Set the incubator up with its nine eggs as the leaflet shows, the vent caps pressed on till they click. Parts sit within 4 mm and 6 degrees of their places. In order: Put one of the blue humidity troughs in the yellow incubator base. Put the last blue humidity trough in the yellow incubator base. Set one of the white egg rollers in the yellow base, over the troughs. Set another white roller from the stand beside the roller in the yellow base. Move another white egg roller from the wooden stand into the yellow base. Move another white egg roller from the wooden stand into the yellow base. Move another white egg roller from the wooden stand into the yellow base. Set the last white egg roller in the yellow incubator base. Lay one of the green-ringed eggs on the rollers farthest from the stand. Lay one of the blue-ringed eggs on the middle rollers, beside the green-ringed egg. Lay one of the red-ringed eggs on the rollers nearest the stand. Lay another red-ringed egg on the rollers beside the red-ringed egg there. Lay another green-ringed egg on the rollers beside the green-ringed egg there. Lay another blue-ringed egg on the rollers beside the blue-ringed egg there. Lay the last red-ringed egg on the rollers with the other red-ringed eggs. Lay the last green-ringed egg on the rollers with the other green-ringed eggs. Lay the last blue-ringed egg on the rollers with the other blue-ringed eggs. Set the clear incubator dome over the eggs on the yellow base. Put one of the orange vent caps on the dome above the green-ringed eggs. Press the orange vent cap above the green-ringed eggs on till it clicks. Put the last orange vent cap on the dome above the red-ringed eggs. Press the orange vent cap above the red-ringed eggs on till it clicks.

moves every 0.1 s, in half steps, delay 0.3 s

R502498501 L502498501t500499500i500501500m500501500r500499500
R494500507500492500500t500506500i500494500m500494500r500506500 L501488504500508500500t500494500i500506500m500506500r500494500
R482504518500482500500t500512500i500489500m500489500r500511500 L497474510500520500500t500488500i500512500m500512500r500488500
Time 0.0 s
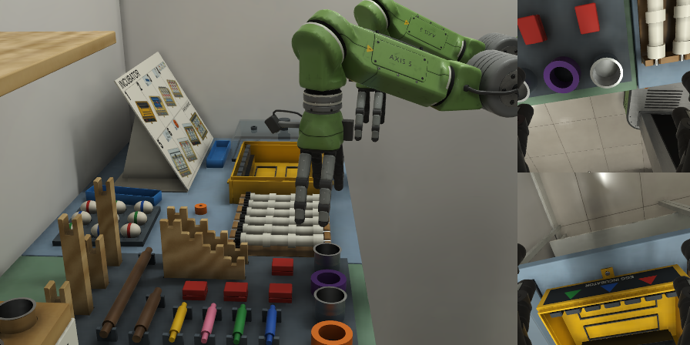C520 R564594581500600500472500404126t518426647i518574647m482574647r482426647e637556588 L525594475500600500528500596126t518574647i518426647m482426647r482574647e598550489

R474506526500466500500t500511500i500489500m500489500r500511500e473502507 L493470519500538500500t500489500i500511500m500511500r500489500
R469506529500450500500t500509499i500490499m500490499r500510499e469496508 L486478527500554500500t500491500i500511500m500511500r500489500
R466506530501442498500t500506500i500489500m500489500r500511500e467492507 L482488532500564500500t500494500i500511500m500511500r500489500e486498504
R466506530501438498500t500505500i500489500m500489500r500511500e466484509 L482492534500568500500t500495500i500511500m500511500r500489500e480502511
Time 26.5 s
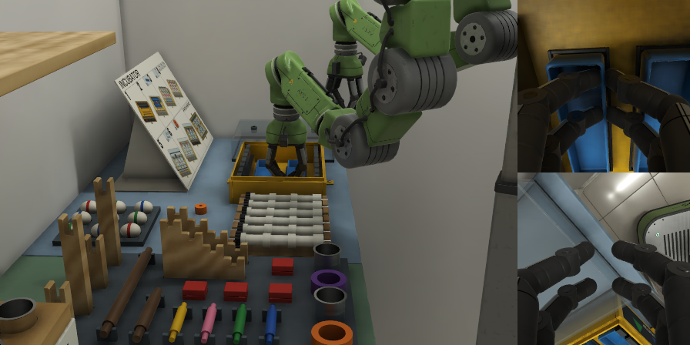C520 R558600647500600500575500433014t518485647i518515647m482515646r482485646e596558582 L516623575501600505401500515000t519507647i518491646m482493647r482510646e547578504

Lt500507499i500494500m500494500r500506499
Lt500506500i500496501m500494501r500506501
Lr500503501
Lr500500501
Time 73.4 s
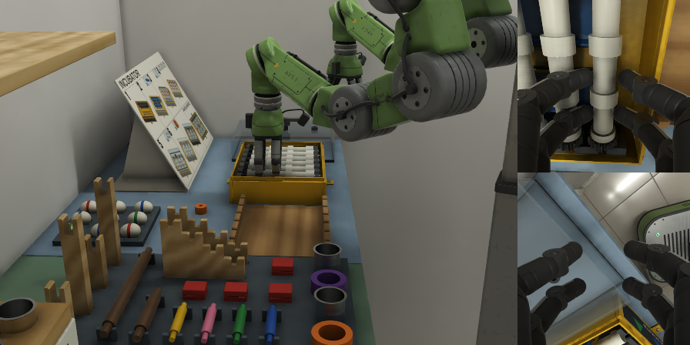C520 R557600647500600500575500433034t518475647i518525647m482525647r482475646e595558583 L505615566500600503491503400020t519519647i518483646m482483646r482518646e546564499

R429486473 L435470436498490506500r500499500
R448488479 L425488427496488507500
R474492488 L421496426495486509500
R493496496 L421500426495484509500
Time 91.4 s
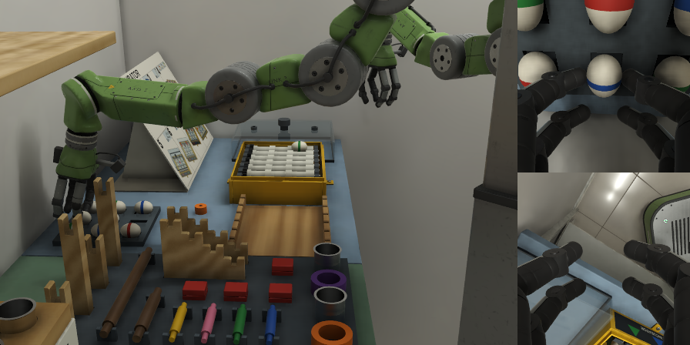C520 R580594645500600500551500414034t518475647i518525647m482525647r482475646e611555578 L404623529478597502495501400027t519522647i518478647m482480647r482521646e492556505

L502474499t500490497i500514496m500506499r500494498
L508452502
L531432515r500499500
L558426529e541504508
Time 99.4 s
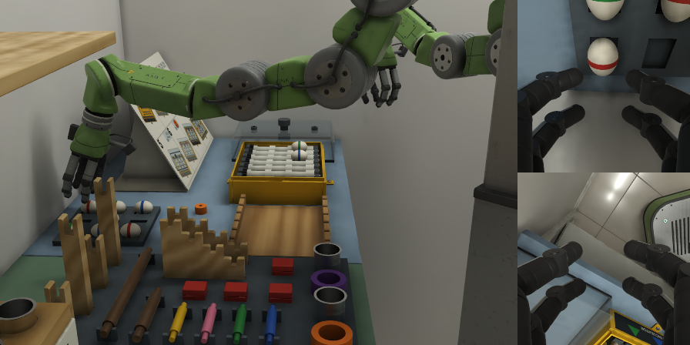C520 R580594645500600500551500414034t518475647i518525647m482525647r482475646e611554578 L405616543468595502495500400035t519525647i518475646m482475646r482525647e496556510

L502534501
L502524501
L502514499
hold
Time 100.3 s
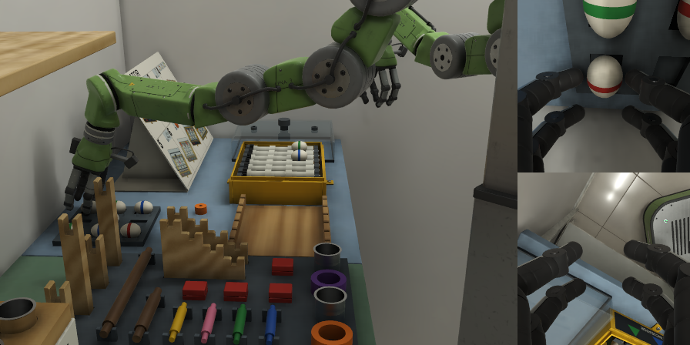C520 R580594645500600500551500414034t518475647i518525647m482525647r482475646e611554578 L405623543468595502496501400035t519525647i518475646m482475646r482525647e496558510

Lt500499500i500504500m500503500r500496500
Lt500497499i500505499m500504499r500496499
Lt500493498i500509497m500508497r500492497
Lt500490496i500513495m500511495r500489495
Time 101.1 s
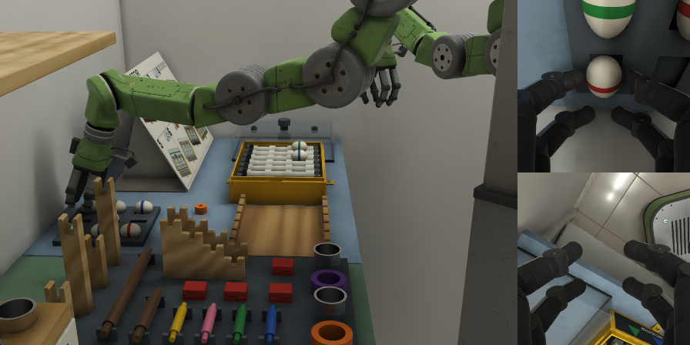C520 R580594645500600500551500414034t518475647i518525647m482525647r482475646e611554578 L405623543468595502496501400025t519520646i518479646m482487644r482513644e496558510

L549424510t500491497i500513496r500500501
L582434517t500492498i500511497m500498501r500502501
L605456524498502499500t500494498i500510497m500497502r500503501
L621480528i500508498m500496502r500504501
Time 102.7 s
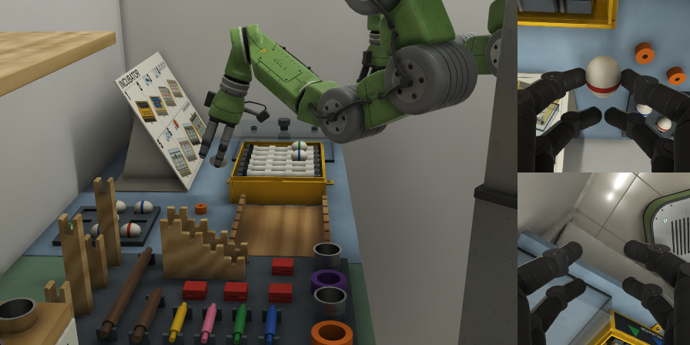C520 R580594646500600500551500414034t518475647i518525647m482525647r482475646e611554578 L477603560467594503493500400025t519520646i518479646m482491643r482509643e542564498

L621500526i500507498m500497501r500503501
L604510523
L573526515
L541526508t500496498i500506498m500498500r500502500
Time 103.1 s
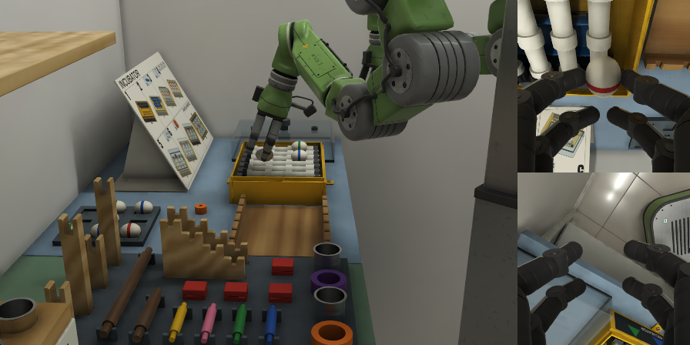C520 R580594646500600500551500414034t518475647i518525647m482525647r482475646e611554578 L502602566466594503492500400026t519520647i518478647m482489644r482511644e548562493

hold
L504502499
Lt500493498i500509497m500503499r500497499
Lt500490497i500514496m500507498r500493498
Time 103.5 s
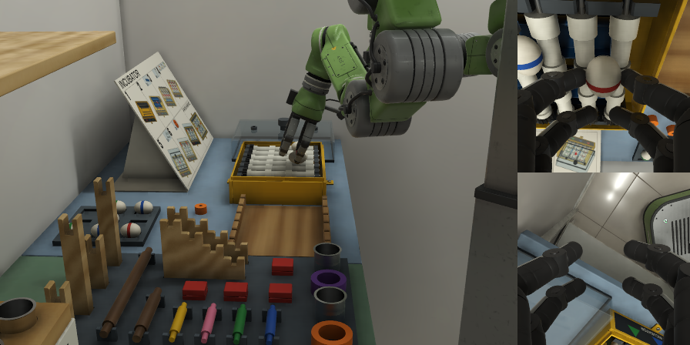C520 R580594646500600500551500414034t518475647i518525647m482525647r482475646e611554579 L518606569467594503492500400026t519520647i518478647m482487645r482513645e550561492

L501504498m500508498r500492498
L499514498t500490497i500515495r500494498
L497520495t500491497i500513496m500501499r500498499
L499522496t500493498i500511497m500497501r500502501
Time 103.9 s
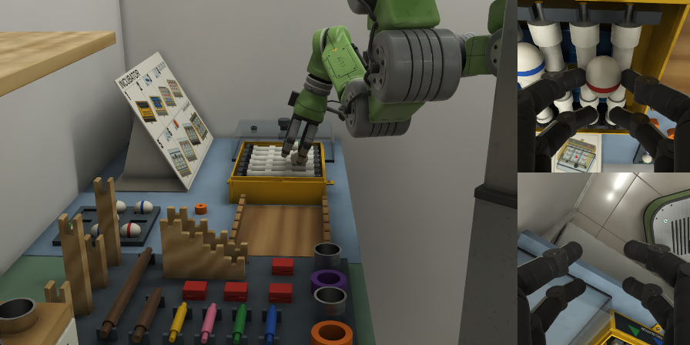C520 R580594646500600500551500414034t518475647i518525647m482525647r482475646e611554578 L519606569467594503492500400025t519520646i518479646m482488644r482512644e550561492

L501516498t500495499i500508498m500495502r500505502
L501508498500502500500i500507498m500495502r500506502
Lt500495499i500506499m500495502r500505502
L501504496t500496498i500504499m500496501r500504501
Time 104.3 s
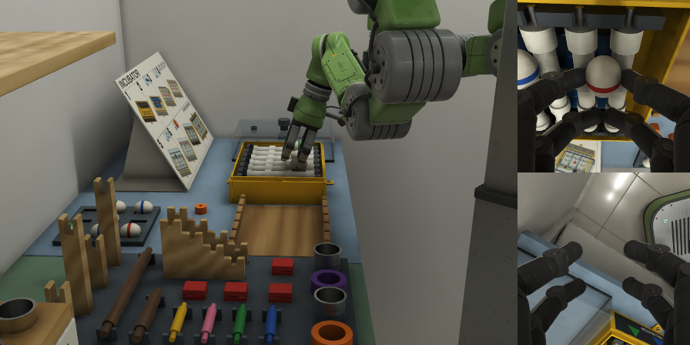C520 R580594646500600500551500414034t518475647i518525647m482525647r482475646e611554578 L519610569467595503492500400025t519520647i518479646m482492643r482508643e550563492

hold
Lr500502500
Lt500493498i500508498m500503499r500498499
Lt500489497i500512497m500508497r500492497
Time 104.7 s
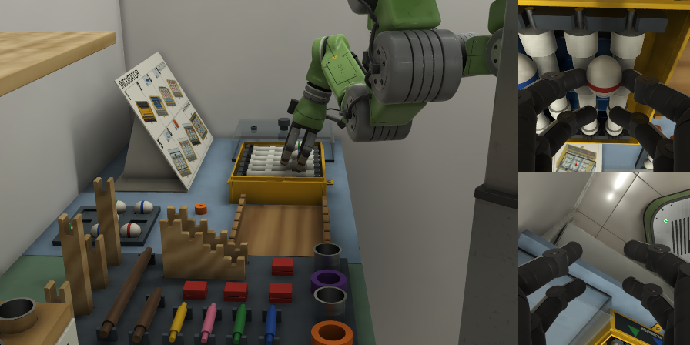C520 R580594645500600500551500414034t518475647i518525647m482525647r482475646e611554578 L519610569468595503492501400026t519521647i518479646m482486645r482514645e550563492

Lt500490497
Lt500497499i500505499m500501500r500499500
Lt500501500i500499500m500494502r500506502
Lt500502500m500492502r500508502
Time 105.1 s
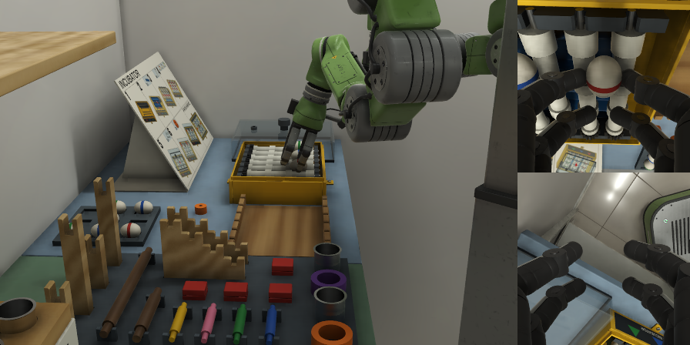C520 R580594646500600500551500414034t518475647i518525647m482525647r482475646e611554579 L519610569468595504492501400025t519520647i518479646m482488644r482512644e550563492

Lt500502500i500498500m500493501r500507501
Lt500503500i500497501m500495501r500505501
Lt500503500i500496501m500495501r500504501
Li500496500m500497500r500503500
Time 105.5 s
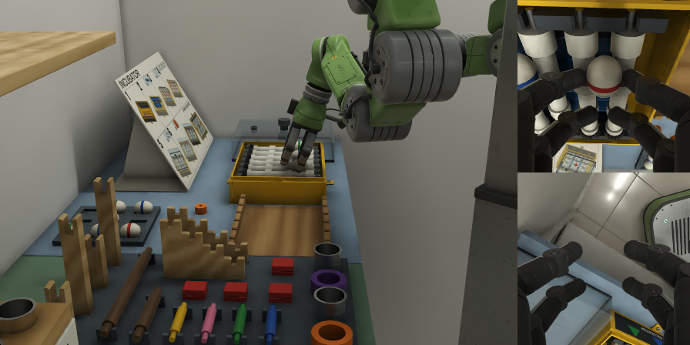C520 R580594646500600500551500414034t518475647i518525647m482525647r482475646e611554579 L519610569468595503492501400028t519522647i518478646m482486645r482513645e550563492

Lm500498500
hold
Li500501501m500496501r500504501
L501486498i500502501m500495501r500505501
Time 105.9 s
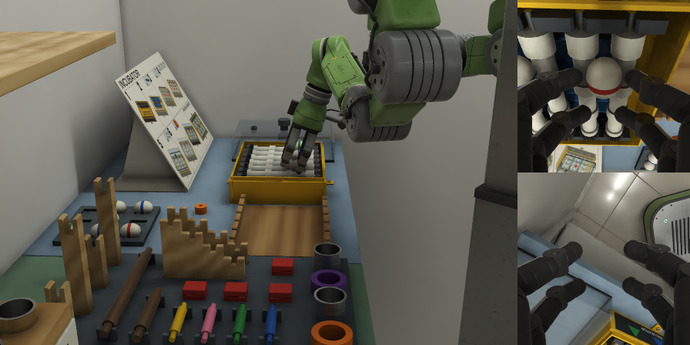C520 R580594646500600500551500414034t518475647i518525647m482525647r482475646e611554578 L519611569468595503492500400035t519525647i518474646m482481646r482519645e550563492

Re500498500 L499472498e498504508
L476462489r500503501
L445460474
L419472462499498498500
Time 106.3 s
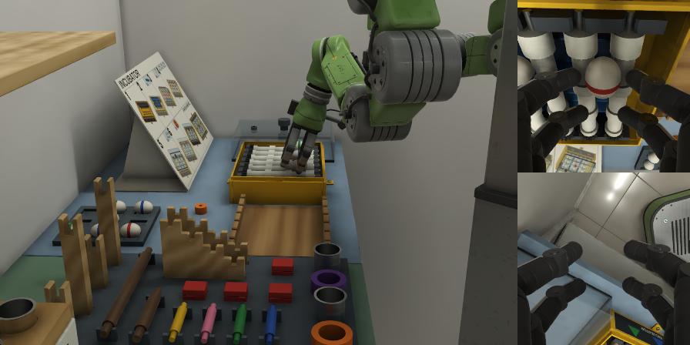C520 R580594646500600500551500414034t518475647i518525647m482525647r482475646e611554578 L519610569467595503492500400036t519525647i518473647m482478646r482522646e550563492

L404492456m500499500
L397504454499498498500
L397508454501498498500
L397510454501498498500
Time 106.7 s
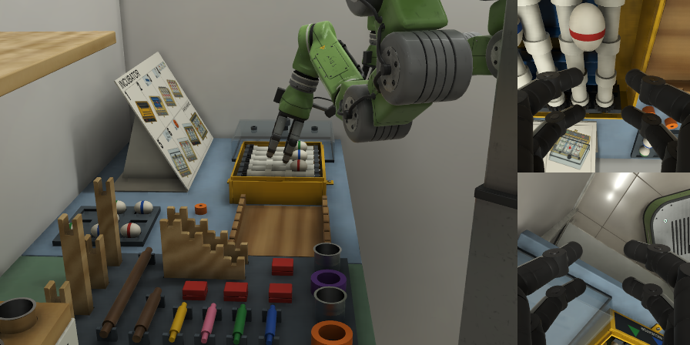C520 R581594646500600500551500414034t518475647i518525647m482525647r482475646e611554578 L509603565468595503492500400035t519525647i518475647m482476646r482525647e549563491

L397510454501500498500
L395510453499500498500
L395510453499498498500
L396508456
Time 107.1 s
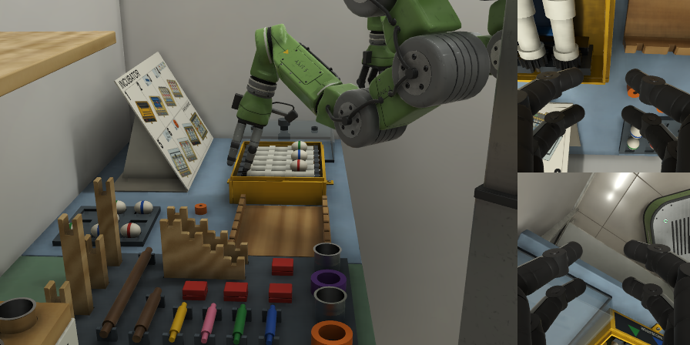C520 R580594646500600500551500414034t518475647i518525647m482525647r482475646e611554578 L487605556471596502493500400035t519525647i518475647m482475646r482525647e546565493

L396510456501498498500
L397510454
L397508454501498498500
L397508454
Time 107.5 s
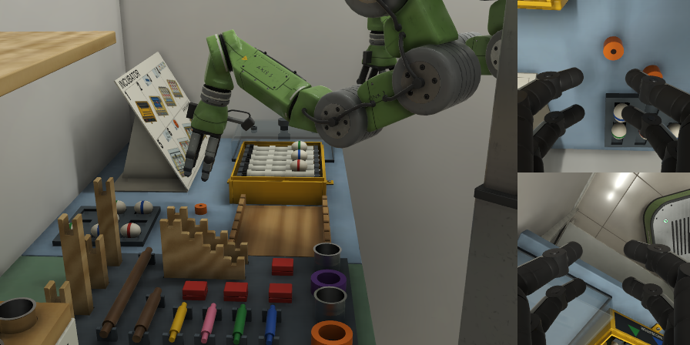C520 R580594646500600500551500414034t518475647i518525647m482525647r482475646e611554578 L465607547474597502494500400035t519525647i518475647m482475646r482525647e538566497

L396508456500500500500
L396512456498500499500
L398516456499498498500
L419526464
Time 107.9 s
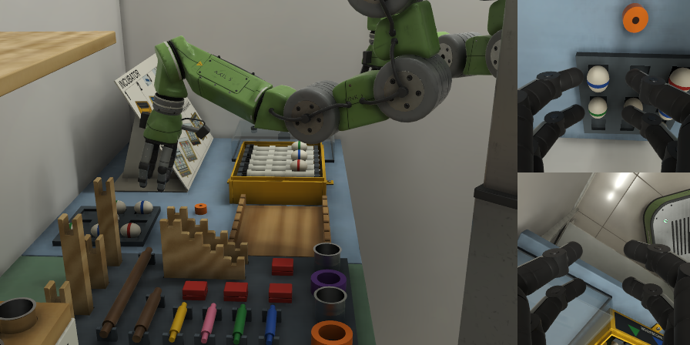C520 R580594646500600500551500414034t518475647i518525647m482525647r482475646e611554578 L443609538476597502495501400035t519525647i518475647m482475646r482525647e524564501

L446532476
L476526489
hold
L502500501
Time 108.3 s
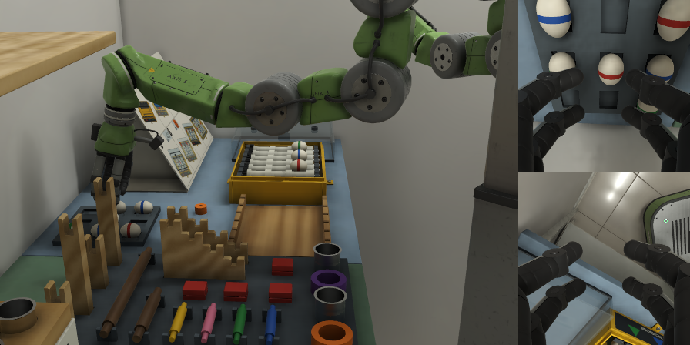C520 R580594645500600500551500414034t518475647i518525647m482525647r482475646e611554578 L423613529479598501496500400035t519525647i518475647m482475646r482525647e508561502

hold
L502500501
L499512502
L499526502
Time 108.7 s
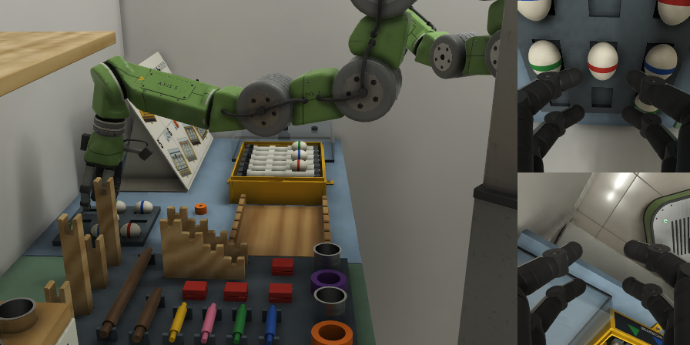C520 R580594645500600500551500414034t518475647i518525647m482525647r482475646e611554578 L419616528478598501496500400035t519525647i518475647m482475646r482525647e506561502

L499530502502502501500
L502526501
L502516499
hold
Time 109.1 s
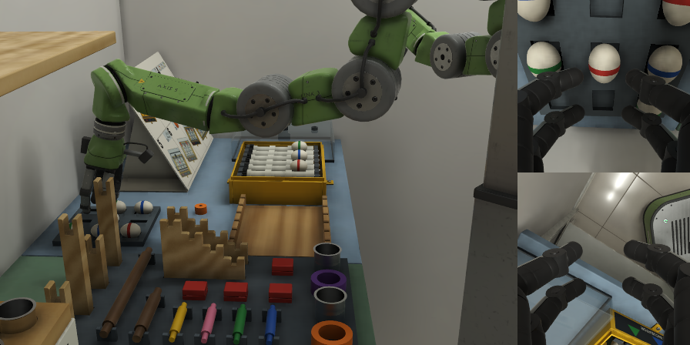C520 R580594645500600500551500414034t518475647i518525647m482525647r482475646e611554578 L419619528478598501496500400035t519525647i518475647m482475646r482525647e505562502

hold
hold
hold
Lt500495500i500505500m500504500r500495500
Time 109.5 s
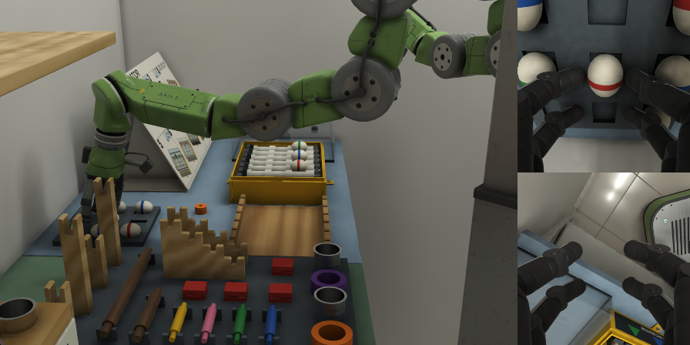C520 R580594645500600500551500414034t518475647i518525647m482525647r482475646e611554578 L419623528478597502495501400035t519525647i518475647m482475646r482525647e506563502

Lt500494500
Lt500494500i500506500m500504500r500495500
Lt500499500i500501500m500504500r500497500
Lt500496498i500506498m500504499r500496498
Lt500493497i500511496m500508497r500491497
Lt500490496i500515494m500511496r500488495
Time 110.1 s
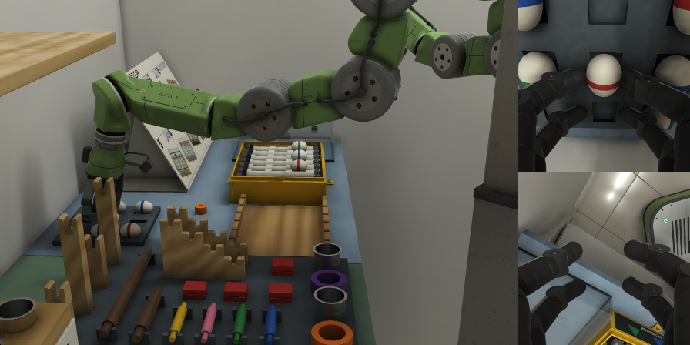C520 R580594645500600500551500414034t518475647i518525647m482525647r482475646e611554578 L419623528478597502495501400027t519521647i518478647m482478646r482521647e506563502

Li500514495m500508497r500491497
L502488501t500490497i500514495m500505498r500494498
L504464501m500502500r500498500
L515440506
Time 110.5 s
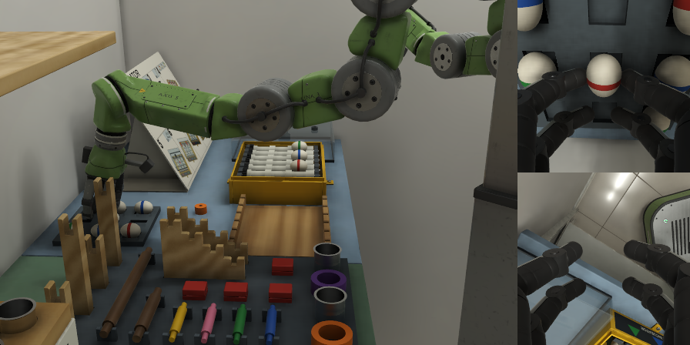C520 R580594645500600500551500414034t518475647i518525647m482525647r482475646e611554578 L419623528478597502495501400025t519520646i518479646m482486644r482512644e506563502

L541428516
L568434530t500491497i500513496m500499500r500501500
L590454542i500512497m500498501r500502501
L601476548t500492498i500511497m500497501r500503501
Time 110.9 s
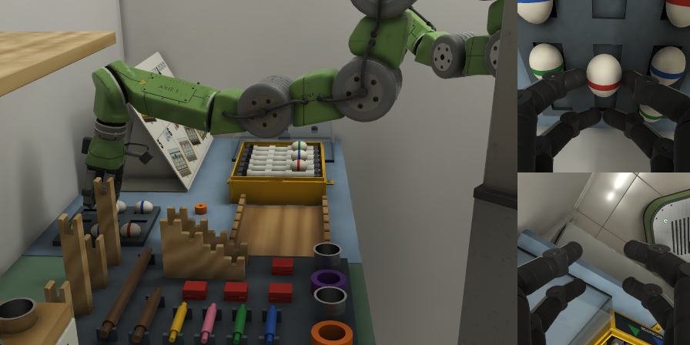C520 R580594645500600500551500414034t518475647i518525647m482525647r482475646e611554578 L420616529478597502495501400025t519520646i518479646m482491643r482507642e507561502

L607488549498502499500i500511497
L606492551t500493498i500510497r500502501
L606494551t500494498m500498501r500502501
L607494549i500509498m500497501r500503501
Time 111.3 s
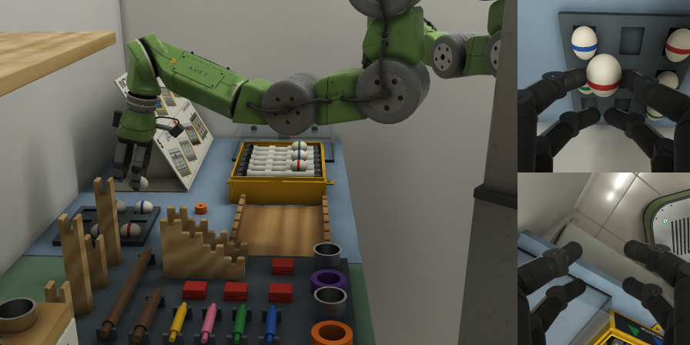C520 R580594645500600500551500414034t518475647i518525647m482525647r482475646e611554578 L436606537477597502495501400025t519520646i518479647m482489643r482509643e519561502

L607494549501502498500i500508498
L607492549
L607492549
L607494549501502496500i500510497m500501500r500499500
